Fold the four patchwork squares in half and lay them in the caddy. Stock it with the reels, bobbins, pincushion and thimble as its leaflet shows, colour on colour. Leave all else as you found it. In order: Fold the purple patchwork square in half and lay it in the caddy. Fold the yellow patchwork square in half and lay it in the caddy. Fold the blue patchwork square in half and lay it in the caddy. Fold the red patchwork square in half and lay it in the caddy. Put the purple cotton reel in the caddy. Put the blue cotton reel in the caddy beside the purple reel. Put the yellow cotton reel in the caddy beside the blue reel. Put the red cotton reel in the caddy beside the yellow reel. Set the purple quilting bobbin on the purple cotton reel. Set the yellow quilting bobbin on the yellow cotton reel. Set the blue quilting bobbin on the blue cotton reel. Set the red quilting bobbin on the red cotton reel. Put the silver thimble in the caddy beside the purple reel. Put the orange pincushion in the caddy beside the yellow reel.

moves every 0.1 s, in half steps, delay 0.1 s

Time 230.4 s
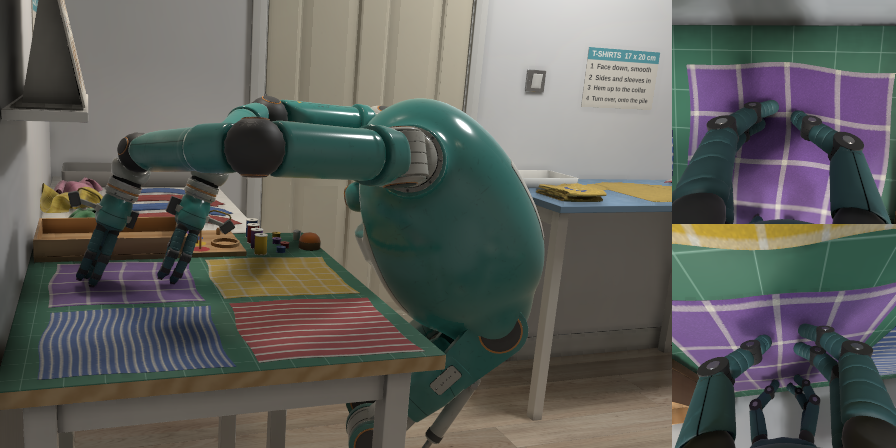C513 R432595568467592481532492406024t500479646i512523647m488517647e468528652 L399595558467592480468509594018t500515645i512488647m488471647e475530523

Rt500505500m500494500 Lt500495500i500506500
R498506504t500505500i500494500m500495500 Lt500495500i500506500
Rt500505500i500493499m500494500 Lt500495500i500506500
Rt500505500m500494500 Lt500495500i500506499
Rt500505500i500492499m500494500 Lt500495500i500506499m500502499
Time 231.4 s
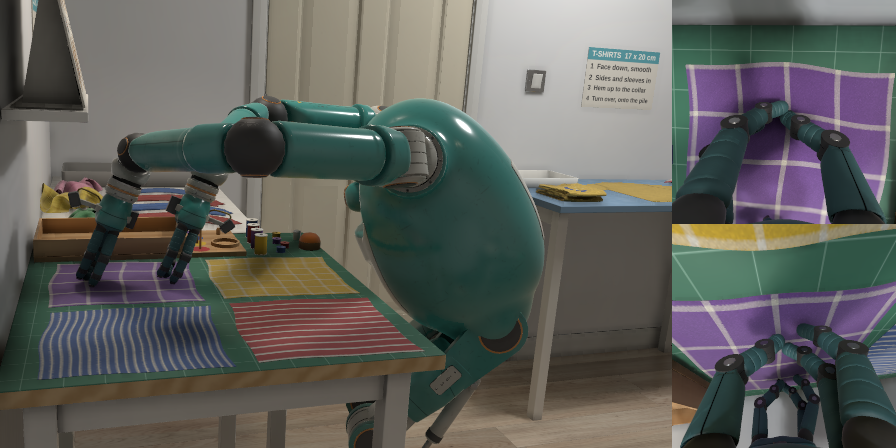C513 R432595568467592480532491406002t500493646i512522648m488505647e467528652 L399595559467592480468509594000t500501644i512497647m488477645e475530523

Rt500509495i500489496m500493496 Lt500480487i500520489
Rt500518490i500481493m500486492 Li500520490m500509498
Rt500523485i500476490m500479488 Lt500484490
Ri500482493m500480490
Rt500516489i500490496 Li500520489m500506498
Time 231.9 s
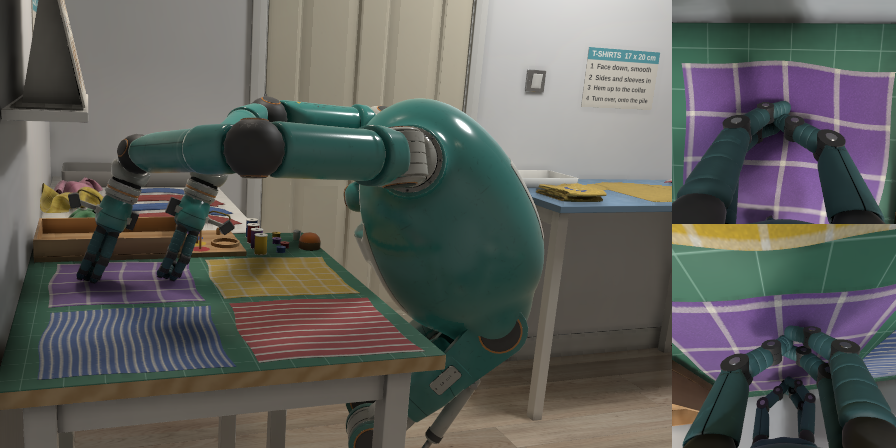C513 R432596569467593481532492406000t500502642i512507643m488501645e467529652 L399596559467592481468508594000t500496642i512499646m488489643e475530523

Lt500483489m500507498
Ri500491496
Rt500516490m500482490
Ri500490496 Lt500483489m500507497
hold
hold
Rm500482490
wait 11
R500498500t500511493i500494498m500487493 L500498500t500488492i500515492m500503499
R500494500t500488502i500511503m500510501 L500494500t500512502i500492500m500488503
R498492499t500465505i500524504m500529503 L498492499t500538505i500465502m500478505
R500494500t500459504i500532503m500542501 L498494499t500549504i500459501m500471504
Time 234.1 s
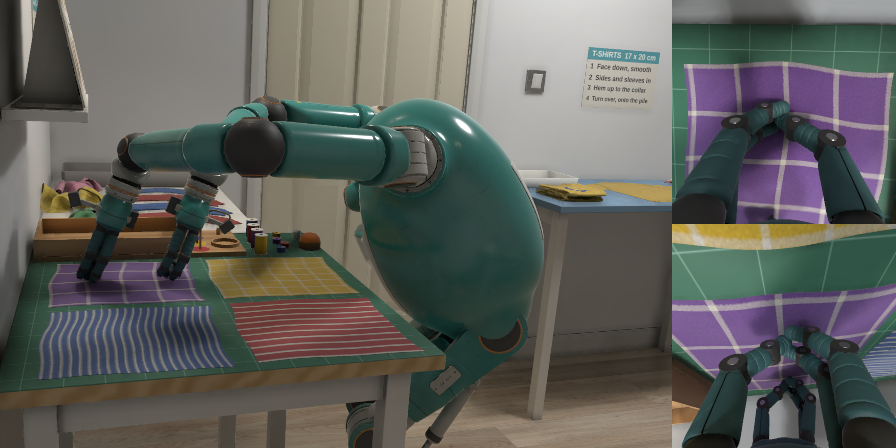C513 R432595569467593481532492406005t500491644i512516646m488509647e468528652 L398595559467592481468508594004t500507644i512491647m488480646e475530523

R500498500501500498500i500527501 L500496500501500498500t500540501m500474501
Rt500479499i500519500m500522499 L500498500502500496500i500480498
R501500498502500496500m500510499 L500500500504500497500
R501500498502500496500 L500500500504500497500t500502500i500496499
R500500500502498496500 L500500500502500496500
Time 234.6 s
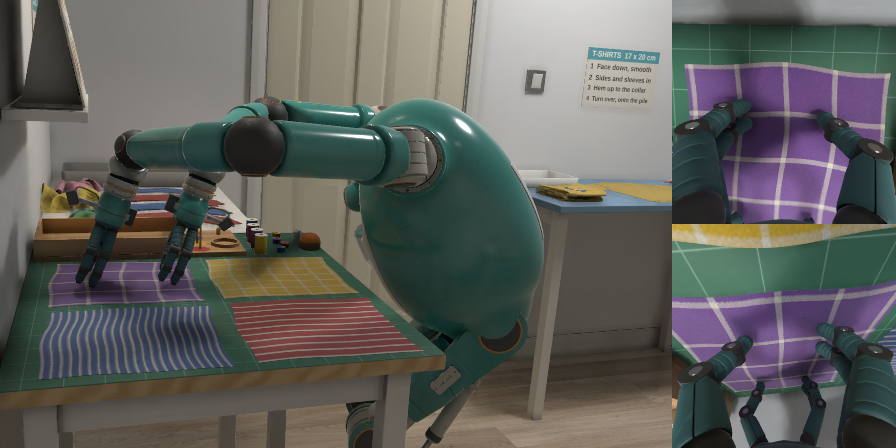C513 R432594569469593482532493405072t500455646i512544647m488545647e468528651 L399595559469593483468507595074t500547645i512455647m488455647e475530523

R500500500502498496500 L499500502502500496500
R500500500502500496500 L497500501502500496500
R500500500502500496500 L498500499502498496500
R500500500502500496500 L500500500502498496500
R500500500504500497500 L500500500502500496500
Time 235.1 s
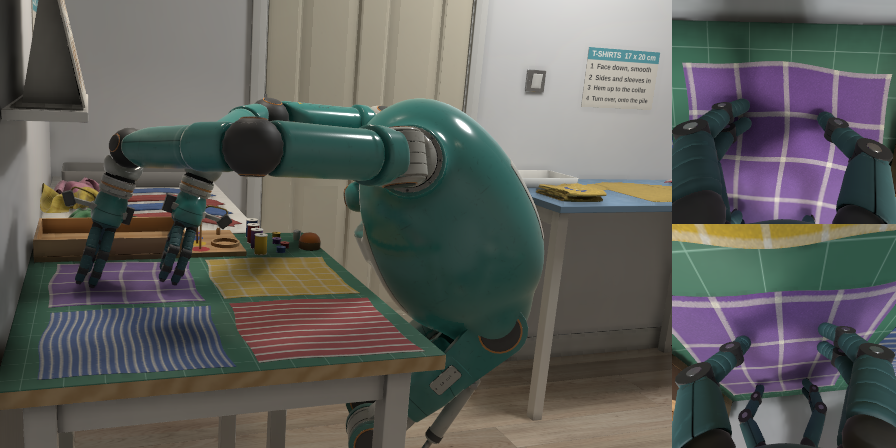C513 R432594569472595484532493406075t500454646i512545647m488546647e469529649 L398595559472595484467506594075t500547646i512455647m488455647e474530524

R498500499504500497500 L500500500502500496500
R498500499502500496500 L500500500502500496500
R500500500502500496500 L500500500502500496500
R500500500502500496500 L500500500502500496500
R500500500502500496500 L500500500504500497500
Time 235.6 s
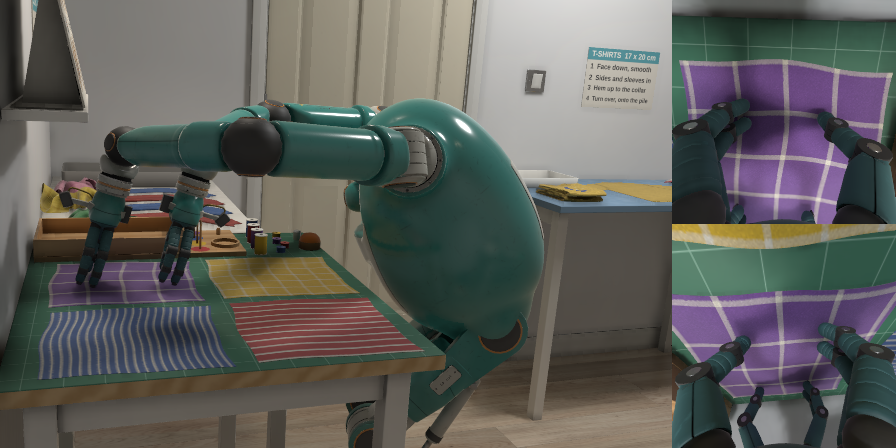C513 R432594569476596486532495405075t500454646i512545647m488546647e470530647 L398594559476596486468505595075t500547646i512455647m488455647e474530525

R500500500502500496500 L500500500504500497500
hold
R500502500 L500502500
R500504500 L500504500
R500504500 L498506499
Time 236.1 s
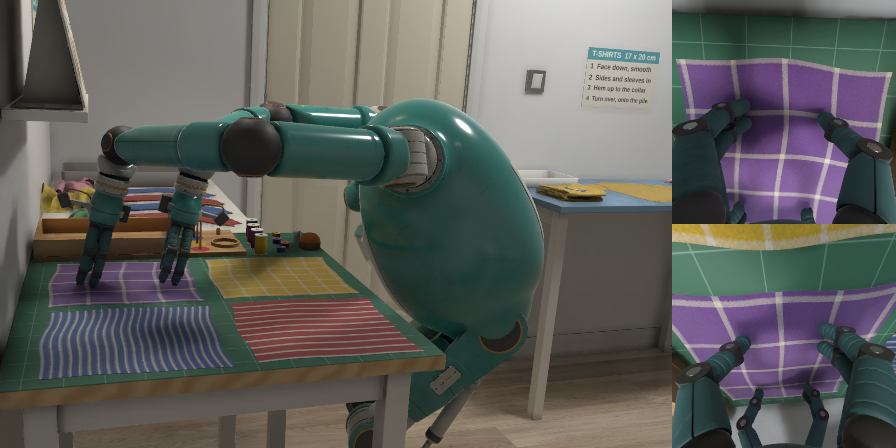C513 R432595569477596487532495405075t500454646i512545647m488546647e471531646 L398595559477596488468504595075t500547646i512455647m488455647e474530525

R500504500
R500506500 L501504498
L501506498
R500506500 L500506500
R498508499 L500508500
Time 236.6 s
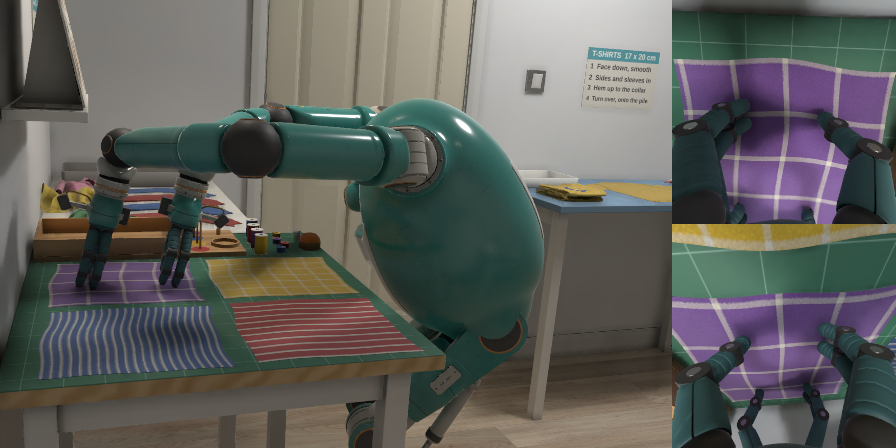C513 R432595569477596487532495405075t500454645i512545647m488546647e471531646 L398596559477596488468504595075t500547646i512455647m488455646e474531525

hold
R500510500 L500510500
R500512500 L500512500
Ri500501499
hold
Lt500501500
hold
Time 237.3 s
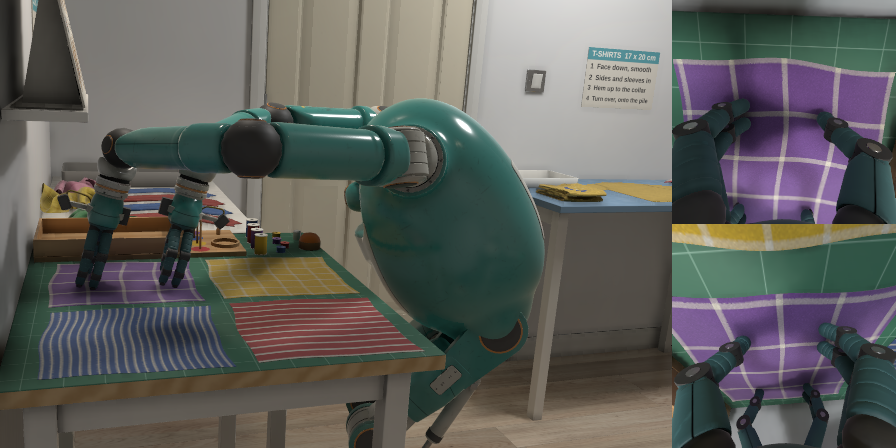C513 R432595569476596488532496405075t500454645i512546646m488546647e471532646 L398596559476596488468504595075t500546646i512455647m488454646e474531525

Rt500504501i500495501m500496500 Lt500496500i500504500m500505501
R498510499t500512501i500487501m500488500 L501510498t500488500i500512500m500512500
R498508499
Rt500506500i500495500m500498500 L501508498i500505500m500512500
Rt500517497i500488498m500492498 Lt500495500i500504500m500510500
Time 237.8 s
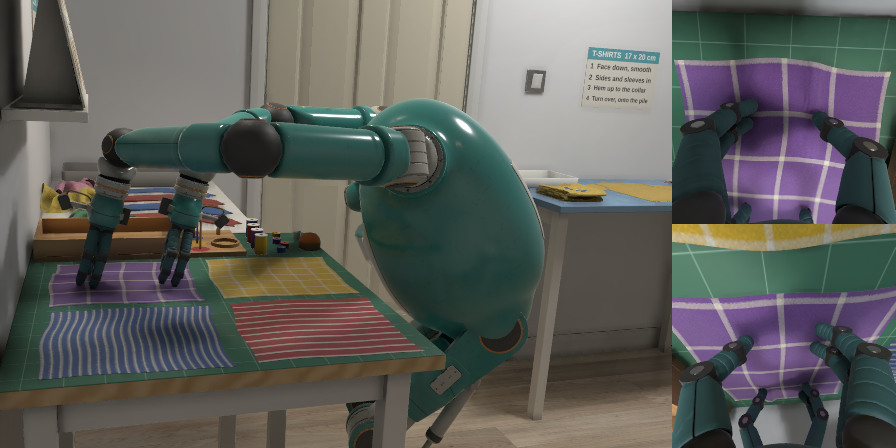C513 R432595569477596488532496405064t500457646i512541647m488536647e471531646 L398596559476596487468504595060t500539646i512465647m488458647e474531525

Rt500528493i500480496m500484496 Lt500496500i500502500m500505500
Rt500530492i500478496m500481496 Lm500505500
R500506500t500522494i500479497m500484497
Rt500508499m500491499
Rt500499503i500492500m500497501
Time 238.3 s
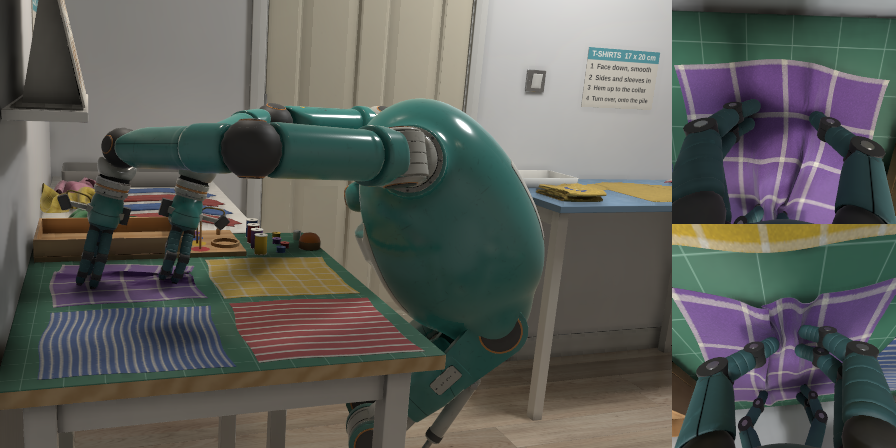C513 R432596568477596487532495405011t500489639i512518643m488516643e471532646 L398596559477596488468504595057t500537646i512466647m488459647e474531525

R497504501t500496504i500498501m500500502
Rt500495504i500502503m500502503 Lt500499500m500501500
Lt500492499i500506499m500506500
Lt500484497i500511498m500512499
Rt500498501 Lt500480495i500515497m500516498
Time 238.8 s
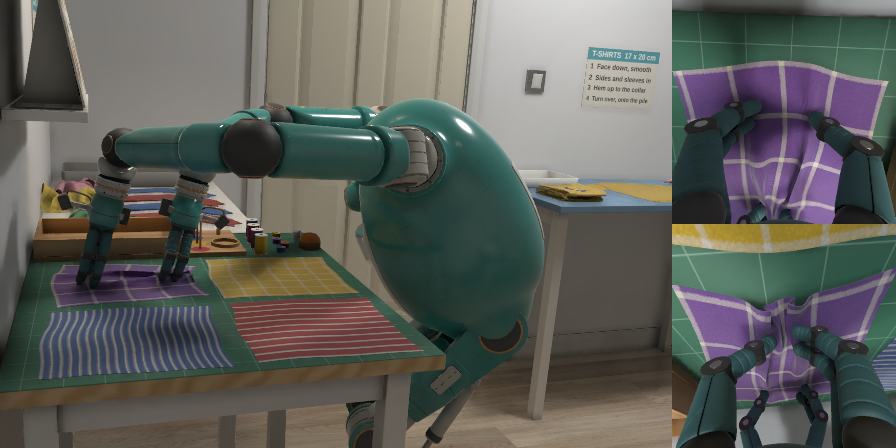C513 R432596569477596487532495405017t500483644i512516644m488518646e471532646 L399596559477596487468505595048t500530645i512471646m488459646e474531525

L499508502t500486496m500516498
Lt500495499i500506499m500514499
Rt500498501m500501500 Lt500501502i500502501m500509500
Ri500503502 Lt500503502i500500501m500507500
Lt500503502i500499501m500506500
Lt500503501i500498501
Rt500500501i500502501m500499500 Lt500501501i500500501m500507500
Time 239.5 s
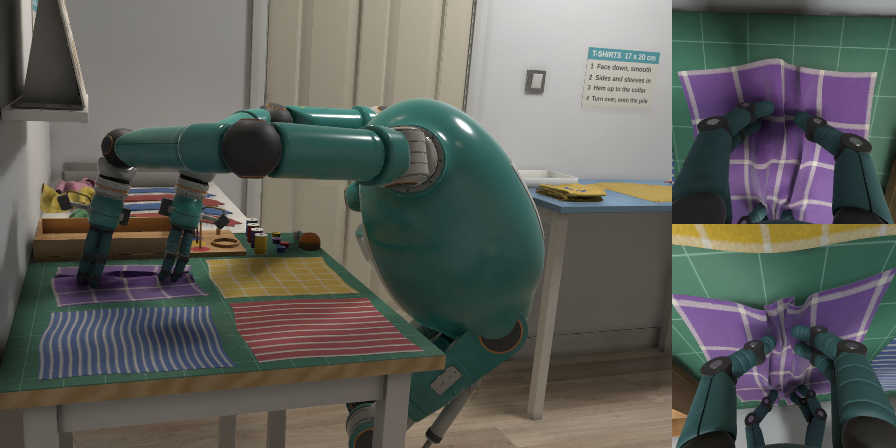C513 R432596568477596487532495405017t500483644i512516645m488519646e471532646 L399596558477596487468505595031t500521644i512480645m488466646e474531525

Rt500507497i500496499m500493498 Lt500492498i500506499m500513499
Rt500516493i500489497m500486495 L498506504t500483493i500513495m500520496
Rt500522489i500484494m500482493 Lt500479491i500516494m500525495
Rt500516493i500484495 Lt500484493i500514495m500521495
Rt500510496i500486495m500491497 Lt500490496i500510497m500514496
Rt500505499i500490497m500492498 L500500500t500496500i500507499m500505499
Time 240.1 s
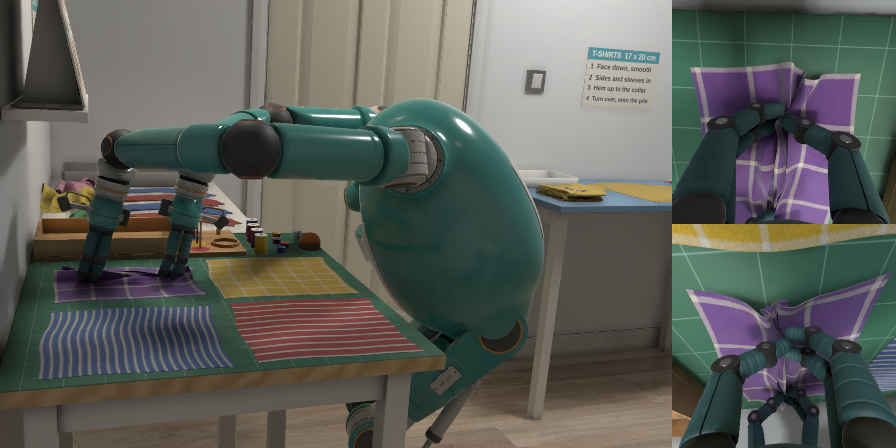C513 R432596568477596487532495405000t500501636i512507642m488504641e471532646 L398596559477596487468505595000t500504638i512492642m488487642e474531525

Rt500505499i500491497m500491497 Lt500501503i500503501m500499502
Rt500506499i500490497m500491497 Lt500502503i500502501m500498502
Ri500490496m500491496 Lt500498500i500505499m500501500
Rt500507497i500489496m500490496 Lt500494498i500508497m500505499
Rt500508496m500489496 Lt500495498i500507498
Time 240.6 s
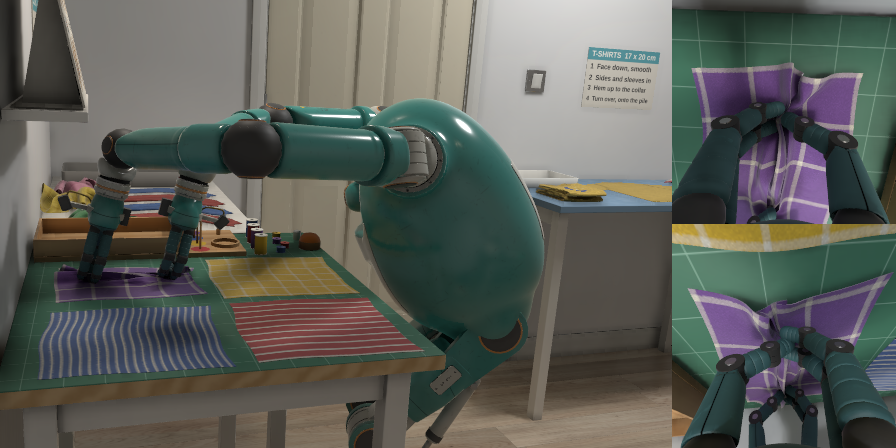C513 R432596568477596487532495405000t500503638i512503643m488502642e471532646 L399596559477596488468504595000t500505641i512493644m488488643e474531525

Ri500488495 Lt500493498i500508497m500505499
R497504501t500509496m500489495 Lt500491496i500511496m500507498
Ri500488494 Lt500488495i500513495m500509497
Rt500510495m500489494 Lt500486493i500515494m500511496
Ri500487494m500488494 Lt500485491i500517492m500511495
Lt500484491m500512495
Rt500510494
hold
Li500517492
Rm500488494
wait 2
R499502502i500487494 L498502499
R499498502 L498498499
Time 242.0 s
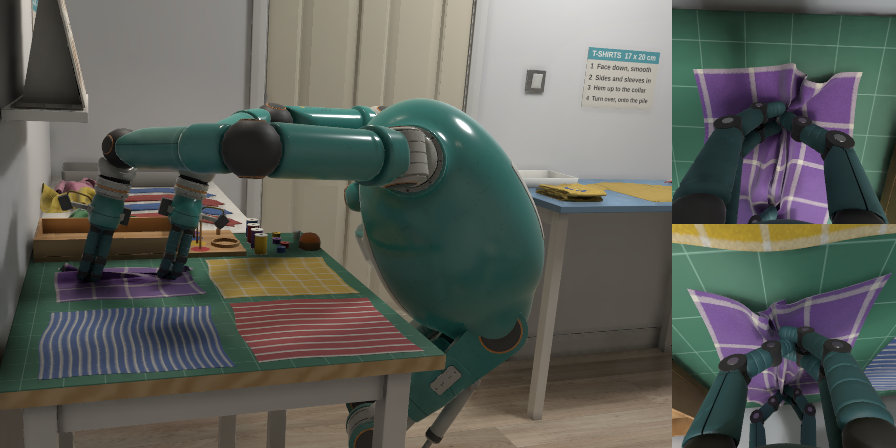C513 R432595568477596487532495405000t500503639i512503644m488501643e471532646 L399596559477596488468504595000t500504642i512493645m488491644e474531525

R497494501501500503500t500511494m500488494 L498494499499500502500
R500490500i500486493 L498490499
R500488500499500502500t500507497i500490495m500492496 L500486500499500502500t500488494i500514494m500507497
R500486500499500502500m500491496e500482504 L500486500499500502500t500494498i500509497m500502500
R500486500498500504500t500510495i500487494m500489495 L500486500498500504500t500496499i500508498m500501500
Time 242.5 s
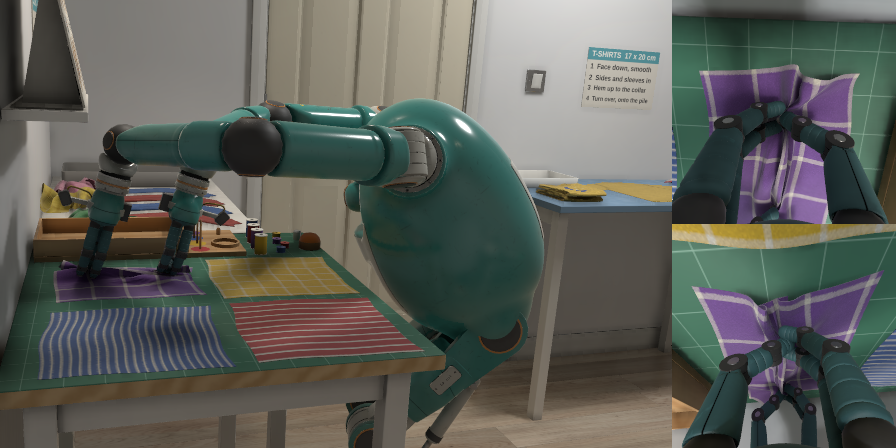C513 R432593569475596487532495405000t500503640i512503644m488501644e471529647 L398593559475596487468505595000t500504642i512493646m488491644e474530524

R500488500t500512493i500485493m500487493 L500486500t500495498i500508497m500502499
R500492500t500513492i500485492 Li500509497m500503499
Ri500485492m500486493 Lt500494497
hold
R500500500t500512493m500487493 L500500500t500493497m500503499
Rt500506496i500490495m500492496
Rt500502498i500495497m500496498 L500498500i500509496
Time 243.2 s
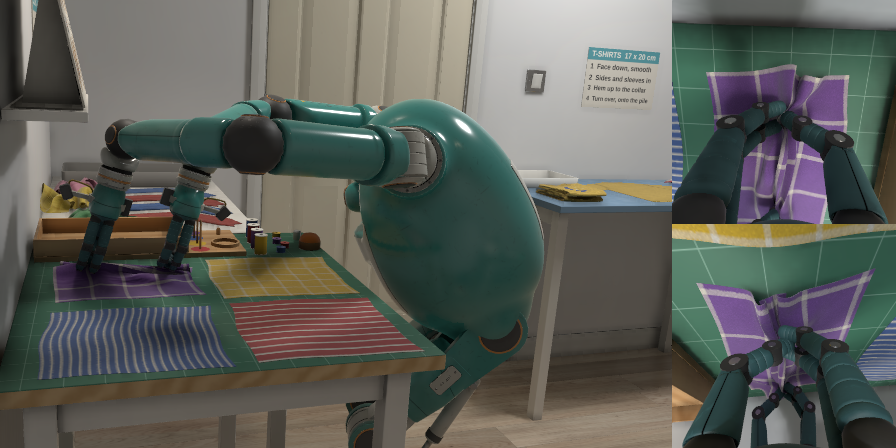C513 R432591569474596486532495405000t500503640i512502645m488501644e470527647 L398591559474596486468505595000t500505643i512494646m488491644e475529524

R500498500t500488502i500507500m500509501 L500496500
R500496500499500502500t500476504i500516502m500520503 L500492500499500502500m500504499
R500494500t500476505i500522503m500525503 L500488500
R500492500500500504500t500477504i500519502 L500484500500500504500
R500490500 L500482500500500504500
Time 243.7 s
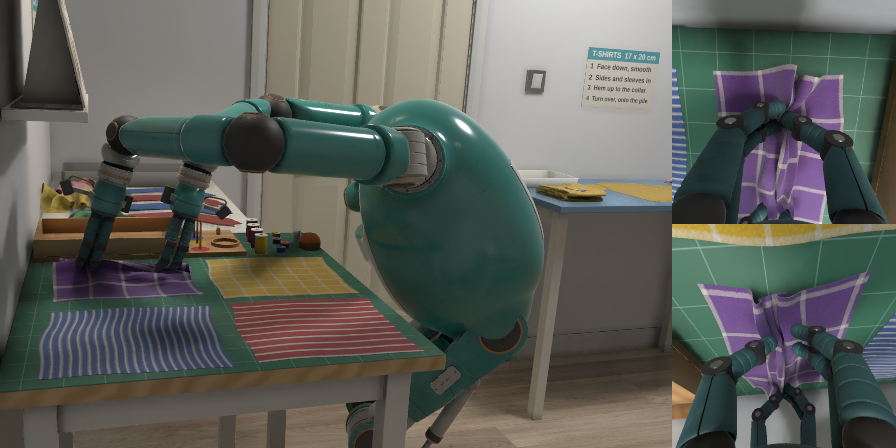C513 R432590569472595486532495405026t500479644i512521647m488523647e470526648 L398588559472595486468504595000t500505643i512494646m488491645e475528523

R500490500500500504500t500494501m500504500 L498482499500500504500
R499490502i500501500 L498482499
R499490502498502504500m500500499 L500482500498500504500
R501490503498502504500t500501500m500499499 L500480500498500504500
R502490501500500504500 L500480500500500504500
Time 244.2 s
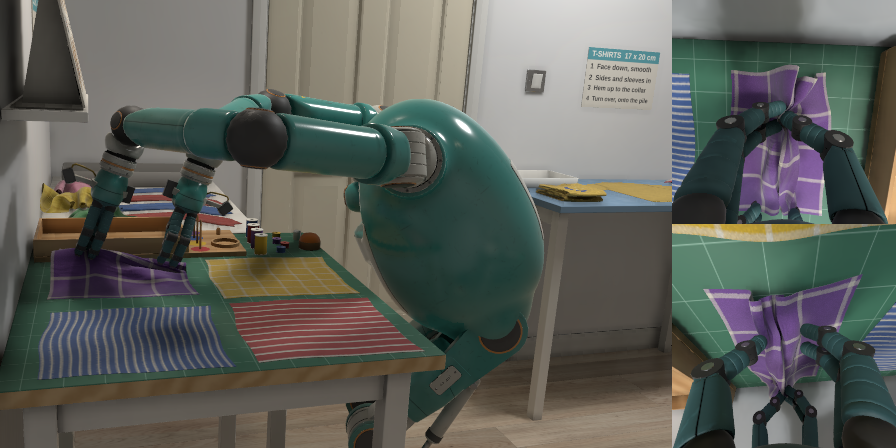C513 R432587569469594485532496405036t500473645i512526647m488526647e470524650 L398583559469594485468504595000t500505643i512494646m488491645e476526523

R500490500 L500482500
R500490500501500503500 L500484500499500502500
R500490500500500504500 L500484500498500504500
R500494500 L500486500
R500496500499500502500 L500490500
